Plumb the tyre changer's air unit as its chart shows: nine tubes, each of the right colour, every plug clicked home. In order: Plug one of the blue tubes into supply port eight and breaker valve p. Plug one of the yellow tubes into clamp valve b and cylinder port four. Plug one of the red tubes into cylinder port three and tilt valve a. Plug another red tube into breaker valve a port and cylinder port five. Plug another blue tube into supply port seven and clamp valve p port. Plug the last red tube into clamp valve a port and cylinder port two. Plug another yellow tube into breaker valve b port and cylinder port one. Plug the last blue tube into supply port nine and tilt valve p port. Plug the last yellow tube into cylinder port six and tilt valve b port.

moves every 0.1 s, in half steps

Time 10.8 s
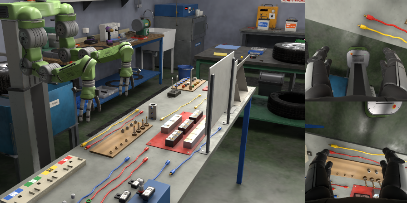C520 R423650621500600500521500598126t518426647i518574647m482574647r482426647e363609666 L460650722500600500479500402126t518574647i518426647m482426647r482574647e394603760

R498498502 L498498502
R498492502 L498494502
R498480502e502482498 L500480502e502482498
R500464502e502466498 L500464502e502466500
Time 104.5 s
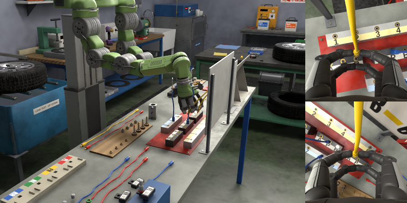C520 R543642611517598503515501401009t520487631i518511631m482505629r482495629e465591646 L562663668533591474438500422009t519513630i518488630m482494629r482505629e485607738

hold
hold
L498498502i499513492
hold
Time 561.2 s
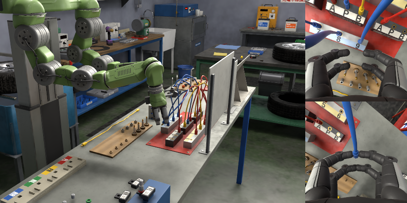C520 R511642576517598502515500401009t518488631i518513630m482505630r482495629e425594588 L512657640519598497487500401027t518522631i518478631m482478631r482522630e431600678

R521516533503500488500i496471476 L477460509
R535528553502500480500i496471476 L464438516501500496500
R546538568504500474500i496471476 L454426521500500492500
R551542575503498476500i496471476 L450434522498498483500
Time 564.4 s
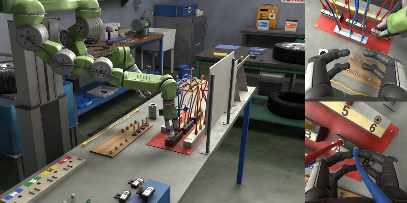C520 R525669607512599500505499400009t518488631i518513631m482505630r482495630e442588603 L495635648551586495490500400027t518522631i518478631m482479631r482522630e402603695

R494500499
hold
hold
hold
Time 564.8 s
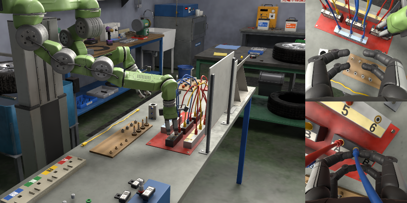C520 R525669607511599500505499400009t518488631i518513631m482505630r482495630e443587603 L494634648551586495490500400027t518522631i518478631m482479631r482522630e402603695

hold
hold
hold
hold
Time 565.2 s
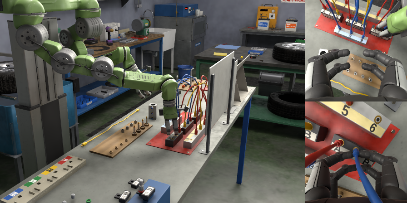C520 R525669607511599500505499400009t518488631i518513631m482505630r482495630e443587603 L495634648551586495490500400027t518522631i518478631m482479631r482522630e402603695

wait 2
R494502501
R494508501
R492514500
R490518500
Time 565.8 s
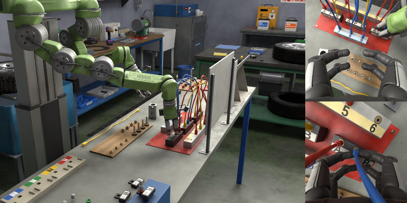C520 R525669607512599500505499400009t518488631i518513631m482505630r482495630e443587603 L494634648551586495490500400027t518522631i518478631m482479631r482522630e402603695

R488522499
R486526499
R486528499501500504500
R486524499
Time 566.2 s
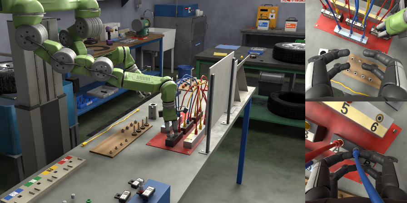C520 R525671607513599500505499400009t518488630i518513630m482505630r482495630e443587603 L494634648551586495490500400027t518522631i518478631m482479631r482522630e403603695

R486522499
hold
R484522498
hold
